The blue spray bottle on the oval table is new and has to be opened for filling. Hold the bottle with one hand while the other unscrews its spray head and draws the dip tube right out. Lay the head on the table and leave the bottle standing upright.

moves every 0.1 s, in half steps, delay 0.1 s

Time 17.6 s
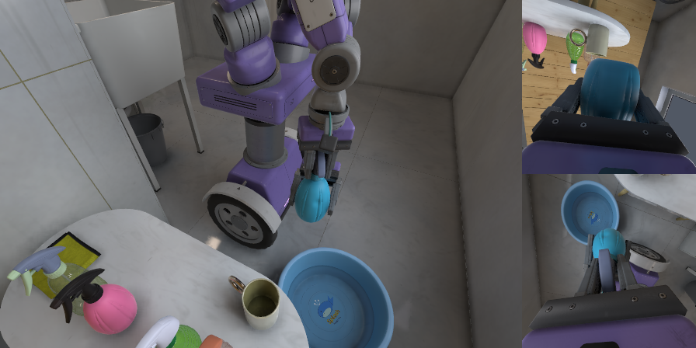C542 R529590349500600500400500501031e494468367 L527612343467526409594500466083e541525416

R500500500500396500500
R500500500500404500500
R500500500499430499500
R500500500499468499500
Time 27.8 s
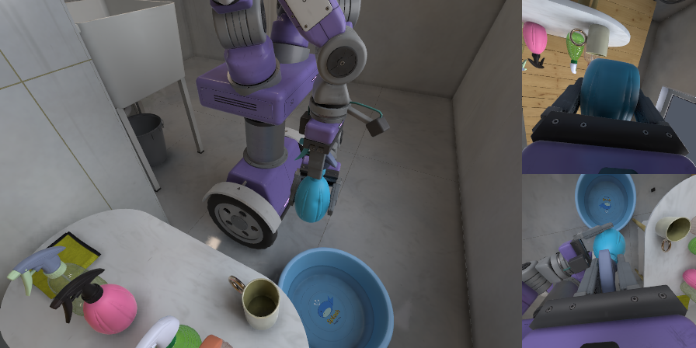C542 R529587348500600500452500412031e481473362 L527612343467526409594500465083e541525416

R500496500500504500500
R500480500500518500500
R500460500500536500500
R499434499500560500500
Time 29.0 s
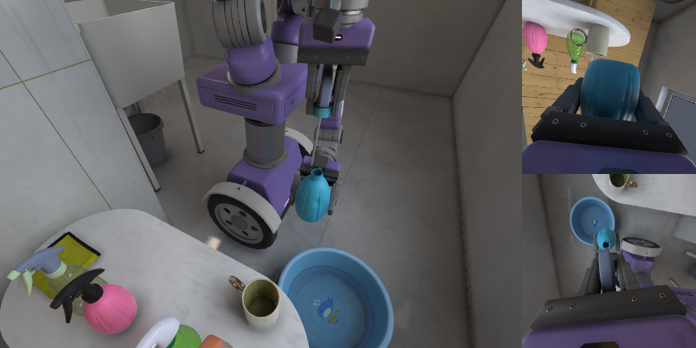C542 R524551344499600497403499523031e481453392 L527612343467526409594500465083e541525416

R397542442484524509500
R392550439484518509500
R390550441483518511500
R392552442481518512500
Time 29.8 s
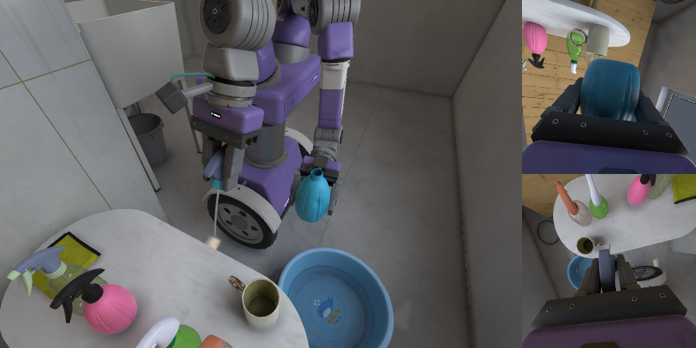C542 R480572323478594475418496557031e475458383 L527612343467526409594500465083e541525416

R436562505475524515500
R442562508477524513500
R436570510474530516500
R420584514467536520500
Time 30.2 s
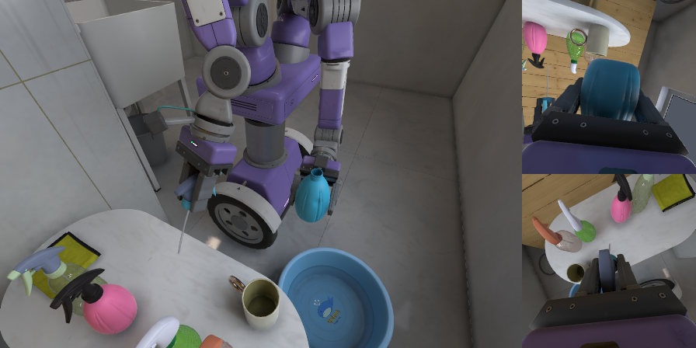C542 R465585323462586466432499573031e470466373 L527612343467526409594500465083e541525416

R413592515462540521500e448618409
R413592515462540521500e448638417
R422590515462542521500e459648429
R434588517462544521500
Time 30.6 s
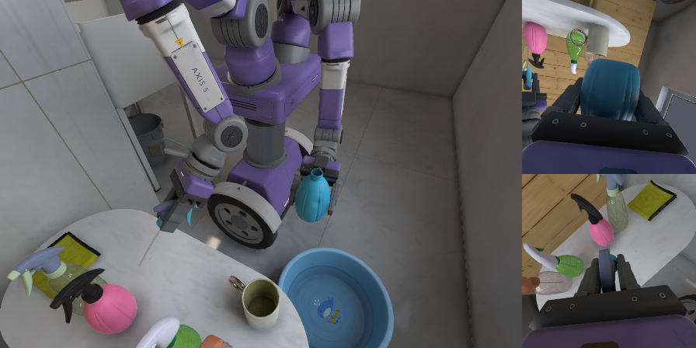C542 R448602326442571460453510587031e461489355 L527612343467526409594500466083e541525416

R450586516462544524500
R464584514461546525500
R473582515461546525500e513656482 Le500498500
R477582516462544524500e513646499
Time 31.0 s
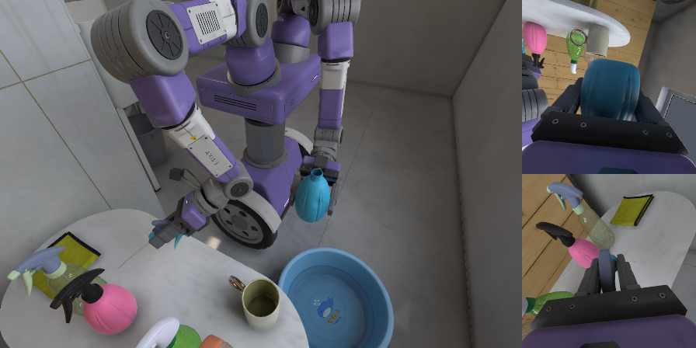C542 R435623330416545468484535592031e459522344 L527612343467526409594500466083e541525416

R481574515470534517500
R488562511480524513500
R494544505490514507500
R500528503
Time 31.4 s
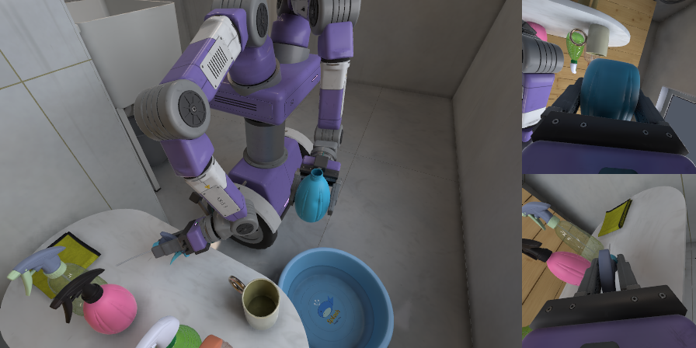C542 R432638332406528482499552586031e462549345 L527612343467526409594500466083e541525416

R501512501
R501504499
hold
R500500500
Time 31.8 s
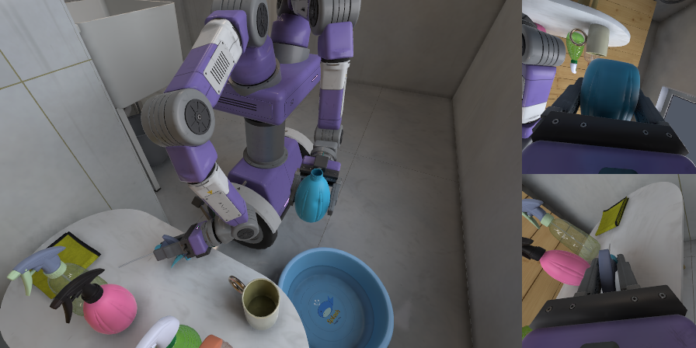C542 R432641332406528483500552585031e464553346 L527612343467526409594500465083e541525416

R500500500500500500537
R500500500
hold
hold
hold
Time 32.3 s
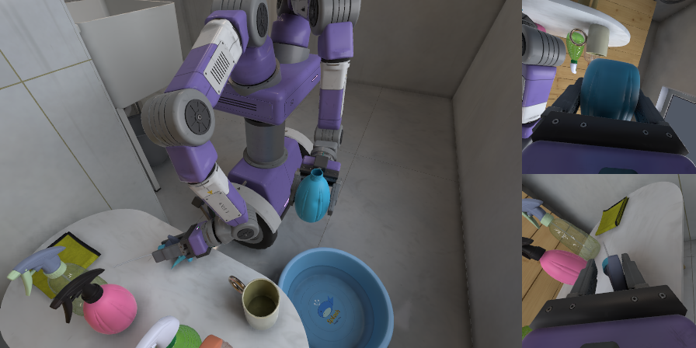C542 R432641332406528483500552585053e464553346 L527612343467526409594500465083e541525416

hold
hold
R498500510
R495500524
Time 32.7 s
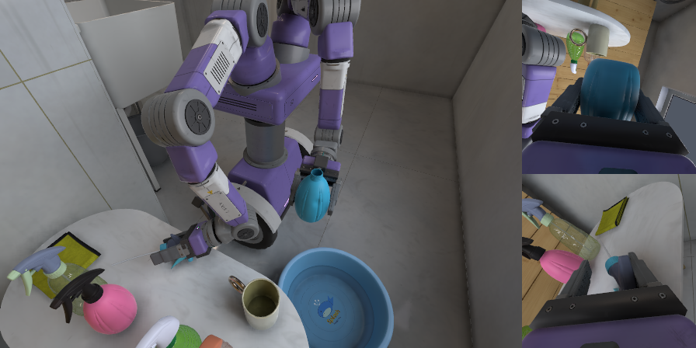C542 R432641332406528483500552585068e464553346 L527612343467526409594500465083e541525416

R493500534e484502506
R493498537
R496490528500500497500
R498474513500500494500
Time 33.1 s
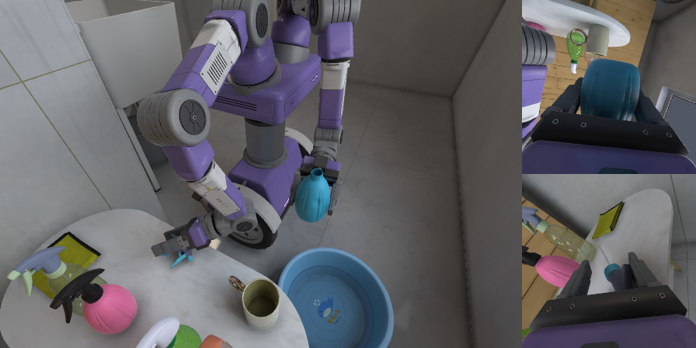C542 R430641339406528483500552585068e461553347 L527612343467526409594500465083e541525416

R503452506502500487500
R505428506504500477500e462398497
R524416505507500469500
R547416500509500462500
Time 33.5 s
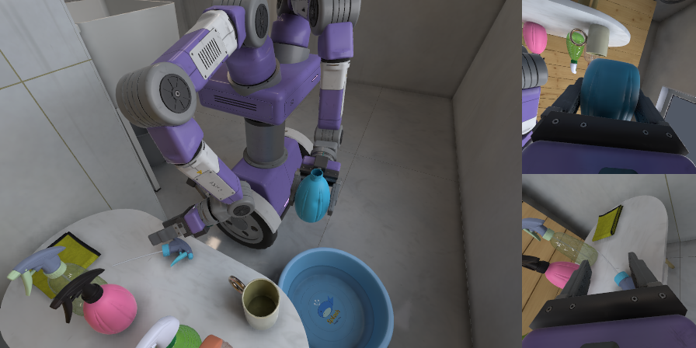C542 R431630341409538483505551586068e456539346 L527612343467526409594500465083e541525416

R571420497507502455500
R588424495509502451500e490360534
R597424492509500448500e497364547
R599424492509500448500e503368557
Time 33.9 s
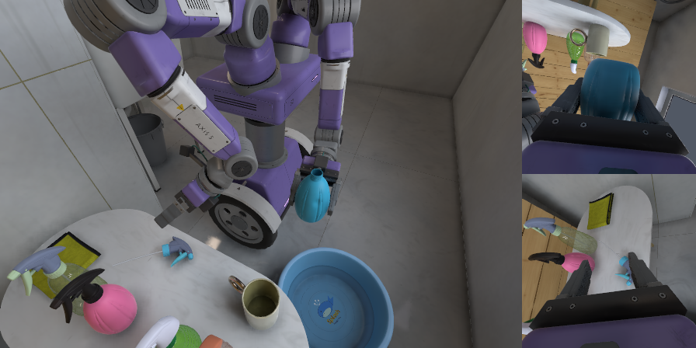C542 R442615341423562486518543588068e452508350 L527612343467526409594500465083e541525416

R602424493511500447500
R604424491511500447500
R606428494509500451500
R609440500507500458500e525436550
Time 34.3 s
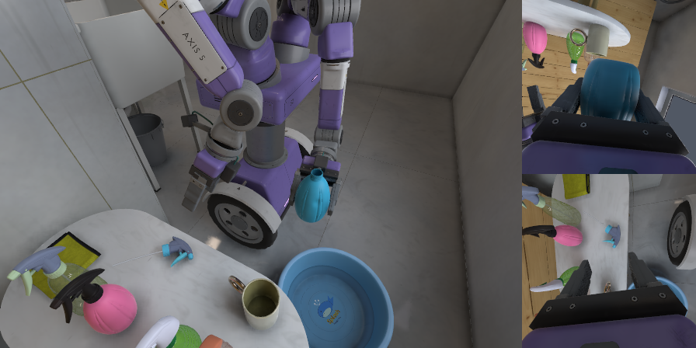C542 R467596340457590492533524591068e455481364 L527612343467526409594500465083e541525416

R612458506507500466500e517468525
R614474511505500473500e516492499
R618484516502500479500e516508482
R618488519503500483500
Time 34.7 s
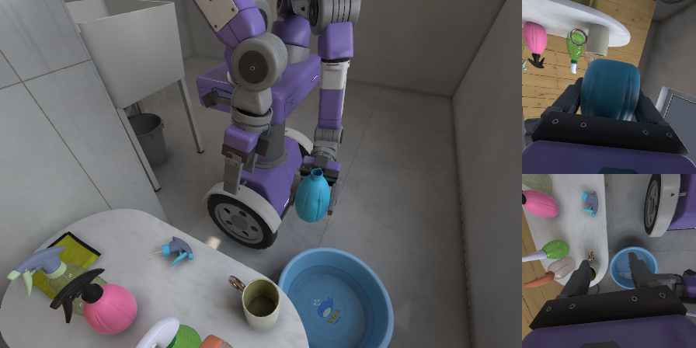C542 R487586341479598496537512592068e460472370 L527612343467526409594500465083e541525416

R615488519503500483500
R614486520503502483500
R604494518503500483500
R587504515503500486500e521534461
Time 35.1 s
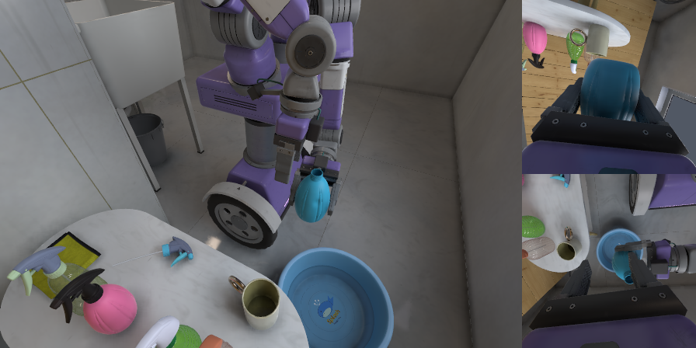C542 R513583345491600498538505592068e466475363 L527612343467526409594500466083e541525416

R556522511502500490500e516538464
R527536505e511536468
R508536500
R501526499
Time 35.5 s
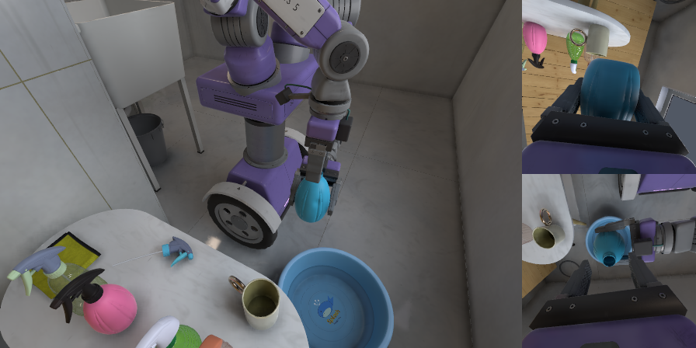C542 R529586348500600500538500592068e470483356 L527612343467526409594500466083e541525416

R500516500
hold
hold
R499500501500500500460
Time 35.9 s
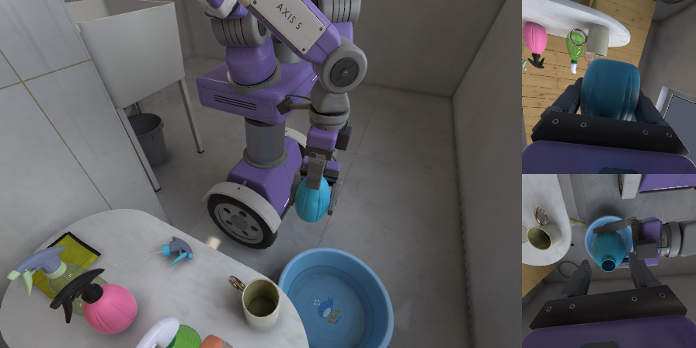C542 R529591348500600500538500592068e471486353 L527612343467526409594500465083e541525416

R500500500500500500460
R500500500500500500460
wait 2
R500500500500500500468
hold
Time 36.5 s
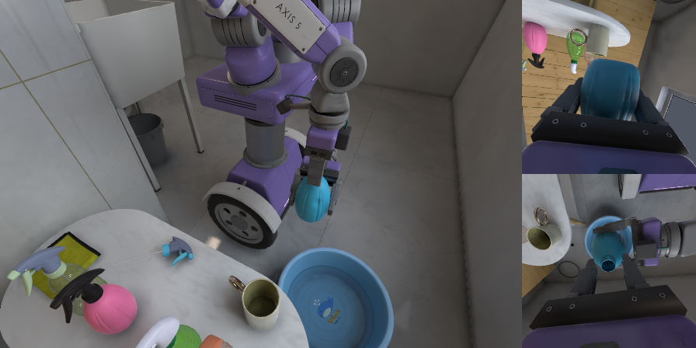C542 R529591349500600500538500592039e471486353 L527612343467526409594500465083e541525416

hold
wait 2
R500500500500500500497 L500500500500500500511
R500500500500500500497
hold
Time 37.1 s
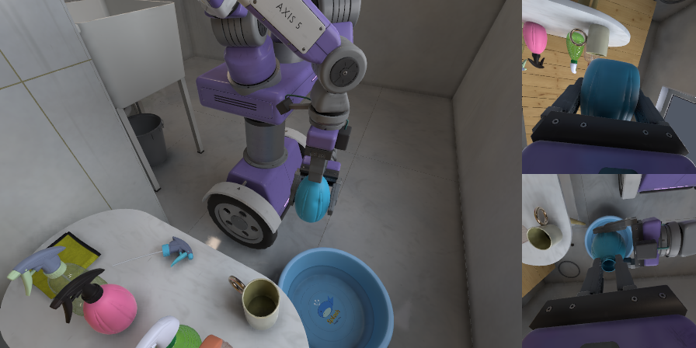C542 R529591349500600500538500592024e471486353 L527612343467526409594500465083e541525416

hold
hold
hold
R499500496 L500498503
R492500483 L504496510
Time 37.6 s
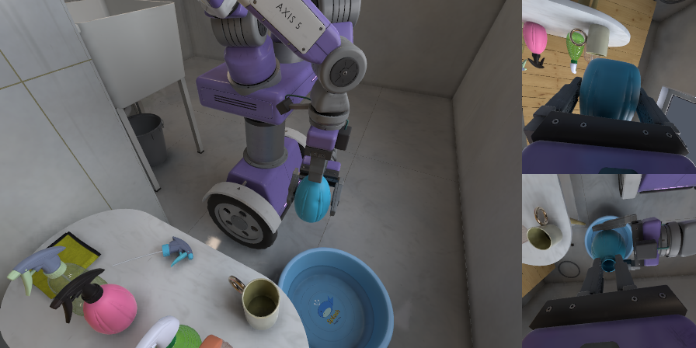C542 R529591349500600500538500592024e471486353 L527612343467526409594500465094e541525416

R483500467 L509494522
R467500449 L514490539
R448500441e461504511 L519486550e508476503
R423500446e447498522 L522484556
